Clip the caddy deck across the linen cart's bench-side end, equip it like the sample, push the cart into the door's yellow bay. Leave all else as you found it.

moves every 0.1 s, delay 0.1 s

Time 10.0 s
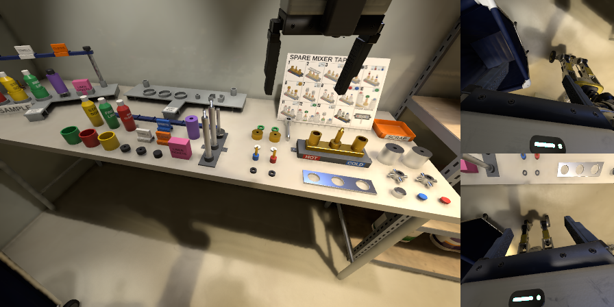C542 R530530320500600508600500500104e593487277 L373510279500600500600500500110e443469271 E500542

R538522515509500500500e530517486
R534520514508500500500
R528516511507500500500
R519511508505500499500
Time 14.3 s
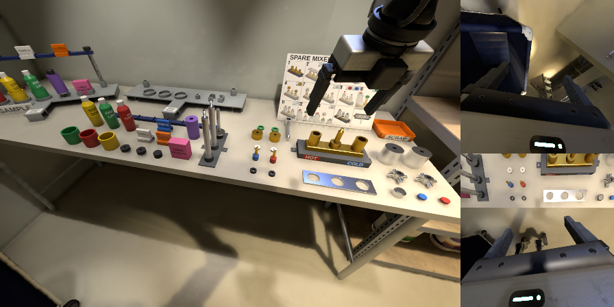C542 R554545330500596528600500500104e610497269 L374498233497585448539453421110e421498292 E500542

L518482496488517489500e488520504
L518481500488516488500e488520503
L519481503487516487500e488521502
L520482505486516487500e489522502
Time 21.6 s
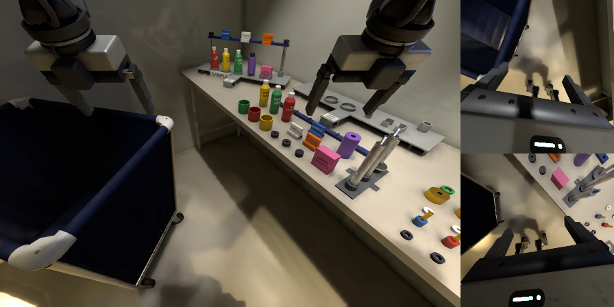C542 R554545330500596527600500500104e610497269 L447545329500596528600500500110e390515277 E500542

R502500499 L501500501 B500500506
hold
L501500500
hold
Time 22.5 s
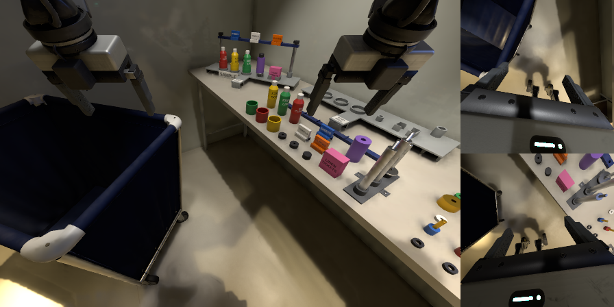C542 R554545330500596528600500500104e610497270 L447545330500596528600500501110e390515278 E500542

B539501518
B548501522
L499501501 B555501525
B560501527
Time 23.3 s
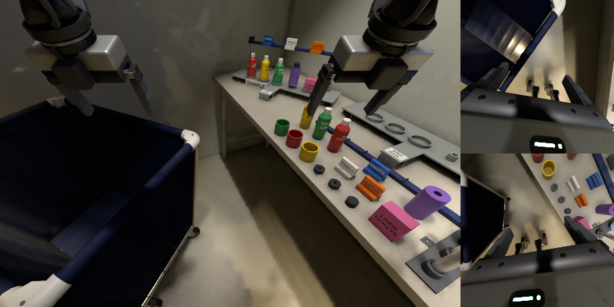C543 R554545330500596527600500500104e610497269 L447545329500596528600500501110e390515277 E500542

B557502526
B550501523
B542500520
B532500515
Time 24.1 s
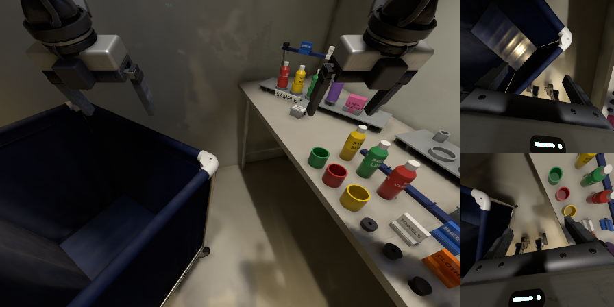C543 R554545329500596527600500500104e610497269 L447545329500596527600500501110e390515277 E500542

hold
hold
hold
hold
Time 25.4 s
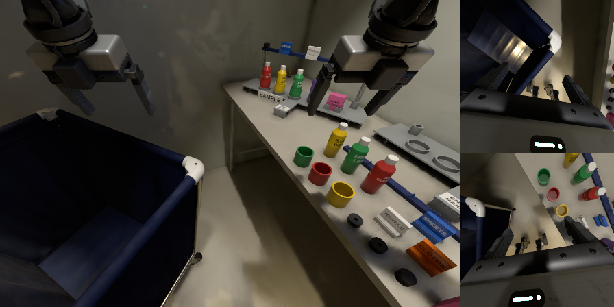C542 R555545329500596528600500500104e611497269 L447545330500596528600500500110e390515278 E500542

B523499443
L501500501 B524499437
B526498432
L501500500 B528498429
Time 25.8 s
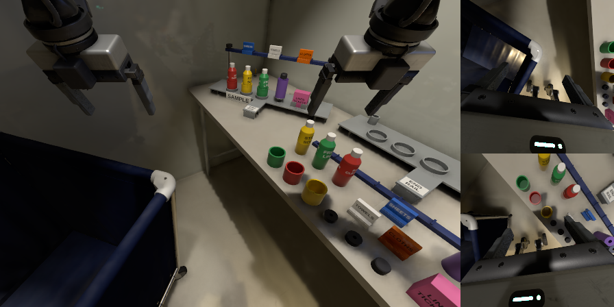C542 R555545329500596528600500500104e611497269 L447545330500596527600500501110e390515278 E500542

R501501500 B530498425
B531498422
B531498420
R501500500 B531497419
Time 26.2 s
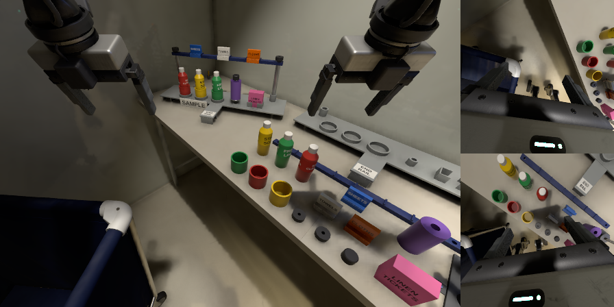C542 R555545329500596528600500500104e611498269 L447545330500596527600500501110e390515278 E500542

B532497418
B532498418
B532498419
B531498421
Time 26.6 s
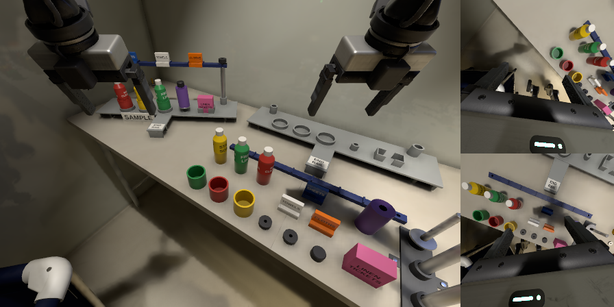C543 R555545329500596528600500500104e611498268 L447545330500596527600500501110e390515278 E500542

B530498423
B529498426
B528498430
B526498435
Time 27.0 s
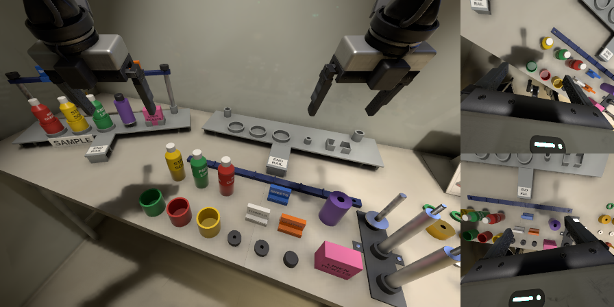C543 R555545329500596528600500500104e611498269 L447545330500596527600500501110e390515278 E500542

B524499440
B522499445
B519499451
R499500500 B516499457
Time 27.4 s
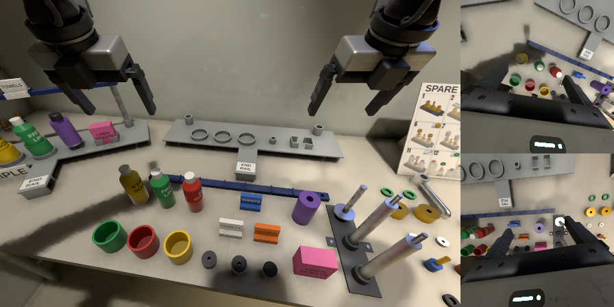C543 R555545329500596528600500500104e611498269 L447545330500596527600500501110e390515278 E500542

L500500499 B514500464
L499500499 B511500472
B508500479
B505500487
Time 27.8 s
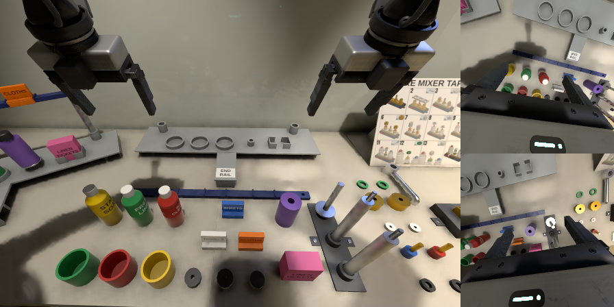C543 R555545329500596527600500500104e610497269 L447545330500596527600500501110e390515278 E500542

R499499500 L499499499 B502500494
L499500499
hold
hold
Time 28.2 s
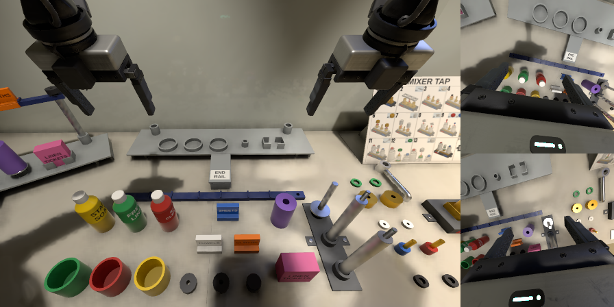C543 R554545330500596527600500500104e610497269 L447545330500596527600500501110e390515277 E500542

hold
hold
hold
R499503505 L500503505500500500490
R497507511 L499507511
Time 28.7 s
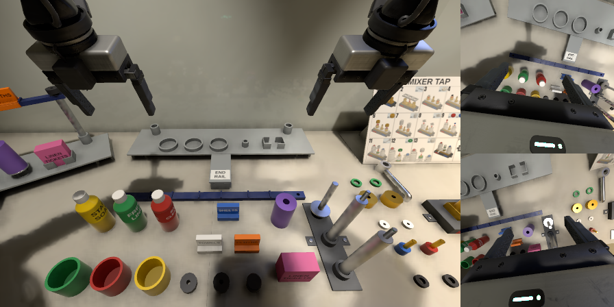C542 R554545330500596527600500500104e610497269 L447545330500596527600500501110e390515277 E500542

R495513521501500500500 L498513520501500500500
R493518530 L497517529
R491521537501500500500 L497521537501500500500
R489524542502500500500 L497525542502500500500
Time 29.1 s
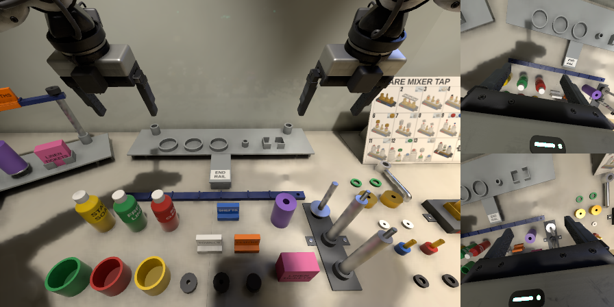C542 R552550338500596528600500500104e606499275 L446550338500596528600500501100e392517280 E500542

R489525543502499500500e476508526 L496526543
R489525543502499500500 L496525542502500500500
R490525543503500500500 L496525542503500500500
R490525543 L496525543
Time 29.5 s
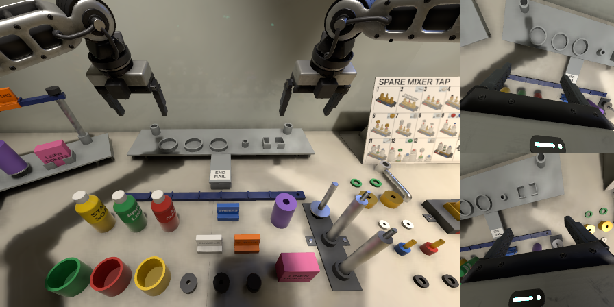C542 R548561357500595530600499501104e596503287 L445561356500595530600500501100e398522287 E500542

R489525543502500501500 L497526543502500500500
R489527541502500501500 L497528540502500500500
R491533535502500500500 L497534534502500500500
R493538528502499500500 L498538527502500500500
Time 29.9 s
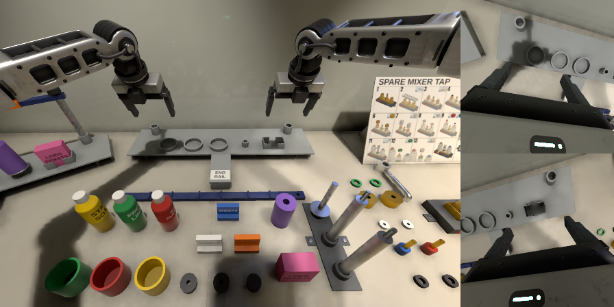C542 R543572375500595532600500500104e582512297 L443573375500595532600500501100e408527294 E500542

R496539517 L499539516
R498536508 L500535507
R500527503 L500525502
R500517500501500500500 L500516500
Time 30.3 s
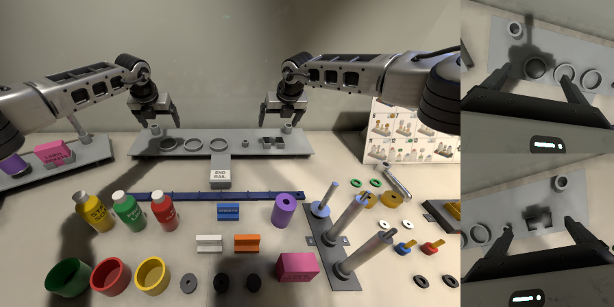C543 R541589383499594533600500501104e574524302 L442589382500594533600500501100e414535298 E500542

R501507500 L500507500
L500502500
R500500500
hold
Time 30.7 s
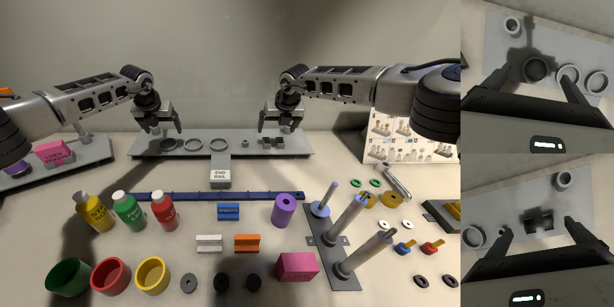C542 R541593384499594534600500501104e574526302 L442594383500594534600500501100e415537298 E500542

hold
R500504500 L500504500
R500509499 L500509500501499500500
R500518499 L500518500
R500524500 L500524500
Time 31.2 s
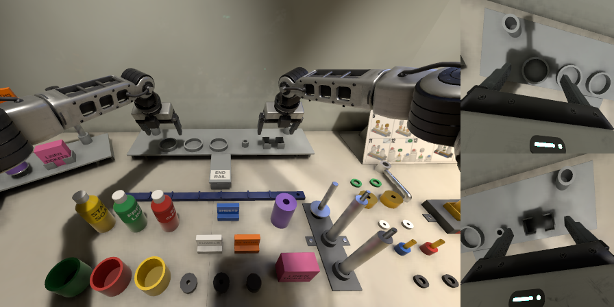C542 R541596383499594534600500501104e574527302 L442596383499594535600500501100e414538298 E500542

R500525500 L500525500
R500522500 L500522500
R500516500 L500516499
R499511500 L501510500
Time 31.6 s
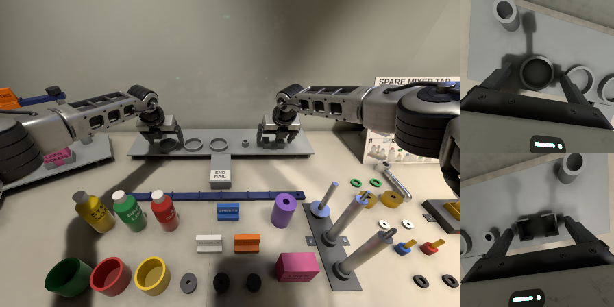C542 R541607383500594534600500501104e572533303 L442607383499594535600500502100e416543298 E500542

L501508500
hold
R501500500
R501500500500501500460 L500500500500500500460
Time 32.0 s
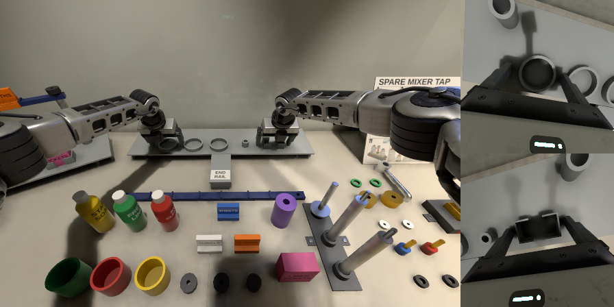C542 R541609383499594534600500501104e571535303 L442609383499594535600500502100e416544298 E500542

R501500500500501500460 L500500500500500500460
R500500500500500500460 L500500500500500500460
R500500500500500500490 L500499500500500500490
R500500500500500500490 L500499500500500500490
R500500500500500500490 L500499500500500500490
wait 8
R500494500 L500492500
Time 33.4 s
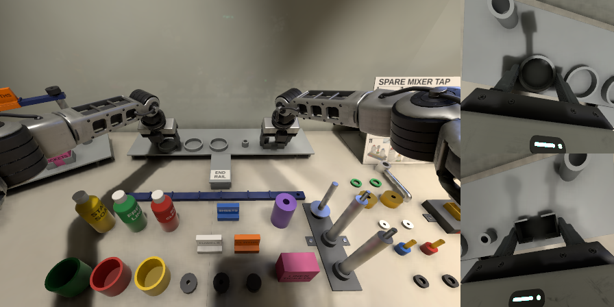C542 R541609383500594534600500500077e571535303 L442609383499594535600500502071e416544298 E500542

R500486500 L499485500
R500471500e503480500 L500470500e496494500
R500459500 L500458499e491480498
R500453500 L500452499e492473500
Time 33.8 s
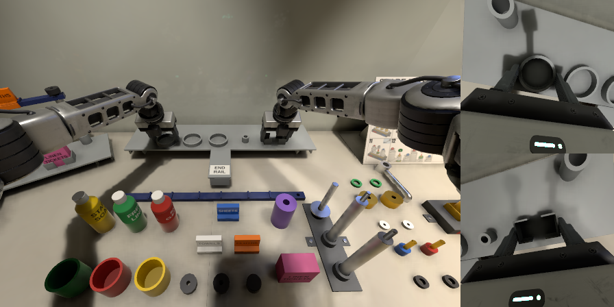C543 R541601383499594533600500500077e572531302 L442601382499594534600500502071e416543297 E500542

R500451499 L500451498e493475499
R502450495 L502451495
R502452489 L502452490
R503456482 L503456482
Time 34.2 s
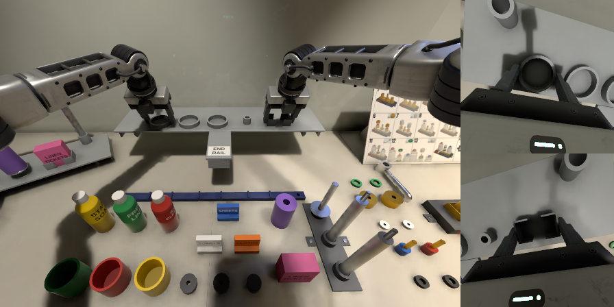C543 R541580382500594534600500500077e576520301 L443580381499594534600500501071e413532297 E500542

R504460475 L505460475
R506466467 L506466467
R507471462e527475479 L507470463
R507474459 L508474460
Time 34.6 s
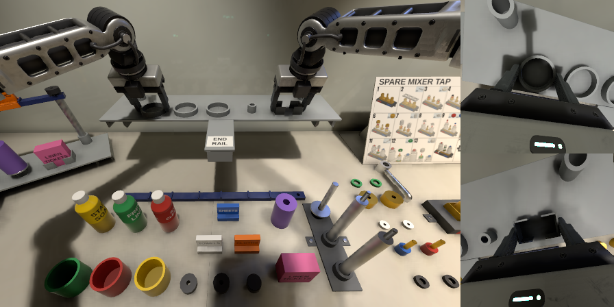C543 R543565370499594534600500500077e585508295 L445564369499594534600500501071e405524292 E500542

R507476458 L508476459500501499500
R507477458 L508478459
R507478459 L508477459
R507479460 L508478461
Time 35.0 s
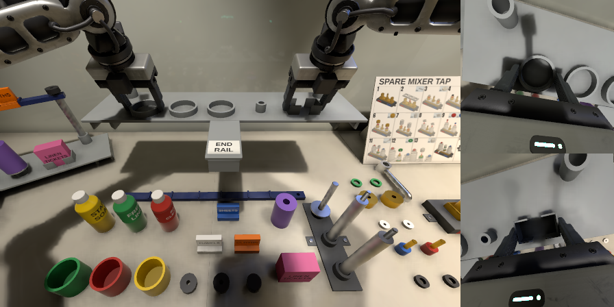C543 R547555352500594534600500500077e597500284 L448554351499594534600500501071e397520286 E500542

R506480464e517490478 L507480465
R504485474500500499500 L505486474
R502491484 L503491484
R501496493 L502495493
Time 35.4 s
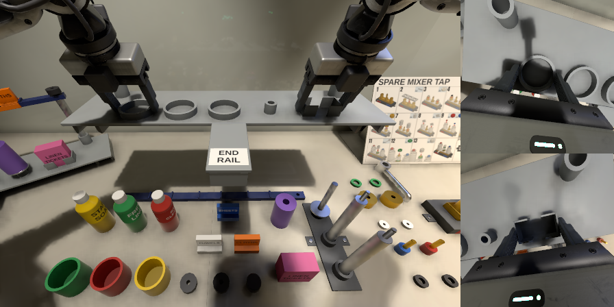C542 R549548338500594534600500500077e605497275 L450548338500594534600500501071e393517282 E500542

hold
L501498499
R500498499
hold
hold
L501498499
L502498499
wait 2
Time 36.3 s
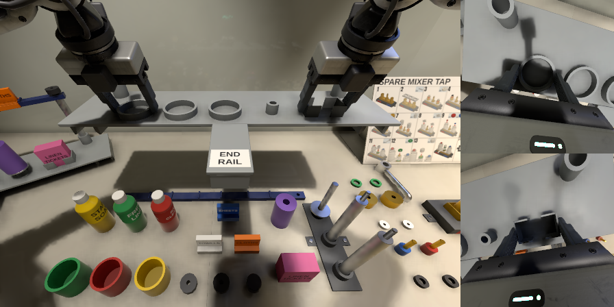C543 R549547337500594533600500500077e606497274 L451547337500594534600500501071e393517281 E500542

R499498499
hold
B496500500
B483500500
B467500500
L501496495502501499500 B455500500
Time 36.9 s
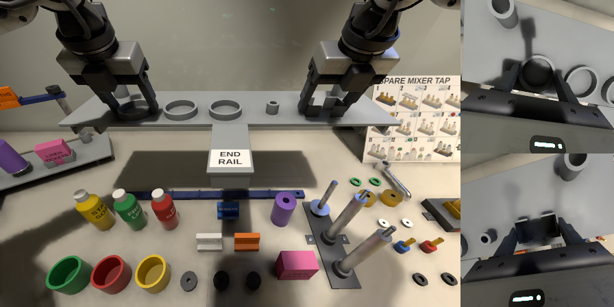C543 R549548337500594533600500500077e606497273 L451548337500594533600500501071e393517280 E500542

R499496495 B451500500
B456500500
B468500500
B485500500
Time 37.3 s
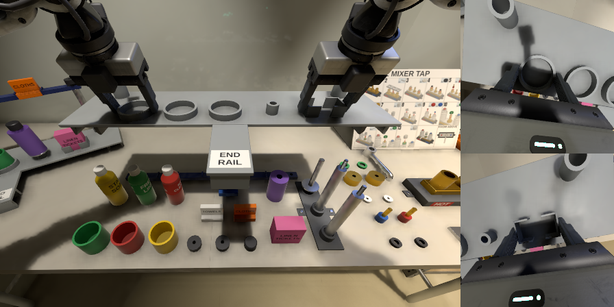C542 R549547337500594534600500499077e606497272 L451548337500594534600500501071e393517279 E500542

hold
hold
hold
hold
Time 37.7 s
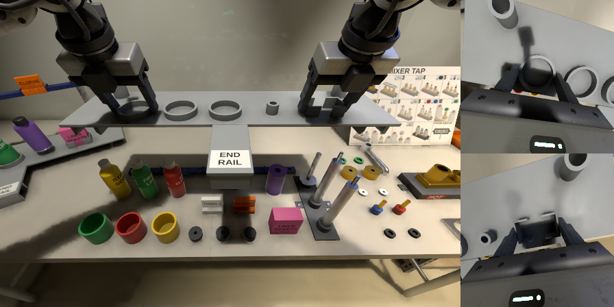C543 R549548337500594533600500499077e606497273 L451548337500594534600500501071e393517280 E500542

hold
L501497499
hold
hold
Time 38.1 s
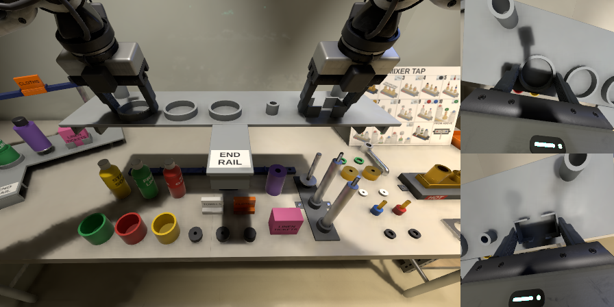C543 R549547337500594533600500499077e606497274 L451548337500594534600500501071e393517281 E500542

R500498499500500500500 L500498499501500500500
R500498499 L500498499 B500500502
B500500506
B500500510
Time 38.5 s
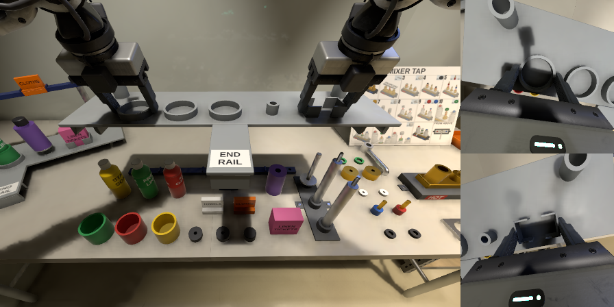C543 R549547337500594533600500500077e606497274 L451548337500594534600500501071e392517281 E500542

B500500515
B500500520
R499498500501500500500 B500500525
L499498499 B500500530
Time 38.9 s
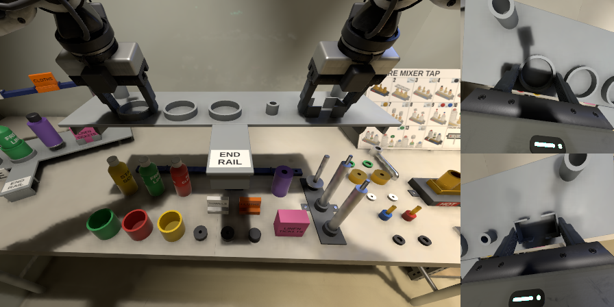C543 R549547337500594533600500500077e606497274 L451548337500594534600500501071e392517281 E500542

B500500534
B500500538
B500500542
B500500546
